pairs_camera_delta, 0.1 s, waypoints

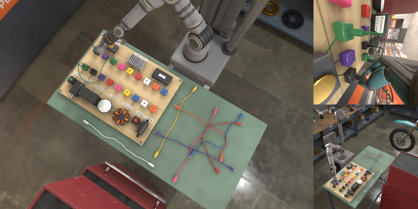R -347 -317 1217, -63 -19 76, -50 84 -20, 2, tips 13 29 104, 13 49 106, 6 38 52. Base. Camera 1159, 0 -24 -97

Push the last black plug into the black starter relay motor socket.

position x=+1 y=-2 z=+6 rotation rx=+0.0 ry=-4.7 rz=-19.0 grip=-2 thumb thumb_x=+2 thumb_y=+17 thumb_z=-7 index index_x=+3 index_y=-18 index_z=-8 middle middle_x=+0 middle_y=+0 middle_z=+0 | base forward=+0 left=+0 turn_left=+0.0
